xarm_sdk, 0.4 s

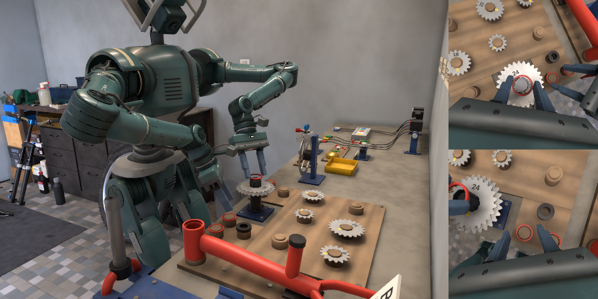R 355 -131 73, 39 22 -90, 48 -88 -1, 55. L 386 -19 125, 38 -29 -88, -59 -81 1, 42. Base. Camera 777 -834 469, -50 82 -28, 86 51 -3
right.set_servo_cartesian([354.8, -130.6, 73.4, -179.4, -26.3, 28.3])
right.set_gripper_position(423)
left.set_servo_cartesian([385.5, -18.8, 125.4, 179.3, -28.4, -35.9])
left.set_gripper_position(326)
base.move(0.0, 0.0, 0.0)

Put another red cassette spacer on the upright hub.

right.set_servo_cartesian([354.8, -130.5, 73.4, -179.4, -26.3, 28.3])
left.set_servo_cartesian([385.3, -18.8, 116.1, 179.3, -28.4, -35.9])
left.set_gripper_position(288)
base.move(-0.2, -0.1, 0.0)
